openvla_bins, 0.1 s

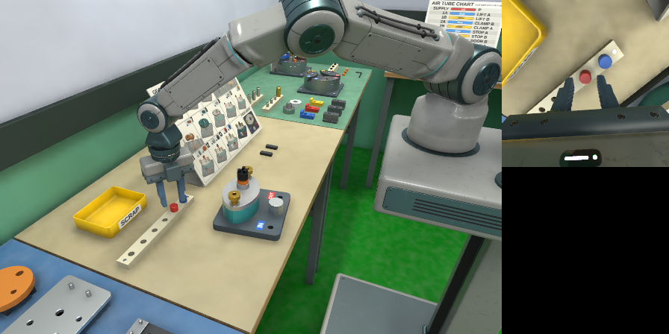R -190 77 827, 0 85 53, 86 -27 43, 34. Base. Camera 550, 0 -85 -52

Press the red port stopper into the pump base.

128 131 130 128 128 128 80 128 128 128
